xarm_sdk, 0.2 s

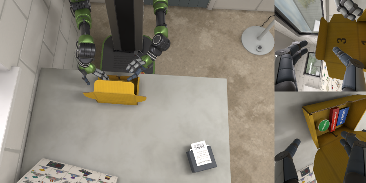R 495 -109 103, 36 39 -84, 2 90 43, 109, tips 0 -64 146, 12 62 147, -12 62 147. L 487 74 219, 71 -67 21, 22 -7 -97, 68, tips 0 43 145, 12 -42 147, -12 -42 147. Base. Camera 967 145 1435, -31 -2 -95, -5 100 -1
right.set_servo_cartesian([494.8, -108.6, 103.0, 153.0, 18.7, 169.4])
right.set_gripper_position(736)
right.move_thumb(0.0, -64.4, 145.9)
right.move_index(11.5, 62.0, 147.1)
right.move_middle(-11.5, 61.9, 147.1)
left.set_servo_cartesian([486.5, 74.3, 219.0, -78.0, 5.7, -131.9])
left.set_gripper_position(460)
left.move_thumb(0.0, 43.3, 145.3)
left.move_index(11.5, -41.9, 147.0)
left.move_middle(-11.5, -42.1, 146.7)
base.move(0.0, 0.0, 0.0)

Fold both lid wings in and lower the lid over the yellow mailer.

right.set_servo_cartesian([494.6, -110.0, 119.0, 138.7, 15.5, 148.2])
right.set_gripper_position(619)
right.move_thumb(0.0, -54.0, 145.4)
right.move_index(11.5, 51.5, 146.6)
right.move_middle(-11.5, 51.5, 146.5)
left.set_servo_cartesian([495.9, 85.8, 211.5, -84.5, -11.8, -123.7])
left.set_gripper_position(502)
left.move_thumb(0.0, 46.5, 145.4)
left.move_index(11.5, -45.7, 146.8)
left.move_middle(-11.5, -45.7, 146.5)
base.move(0.0, 0.1, 0.0)
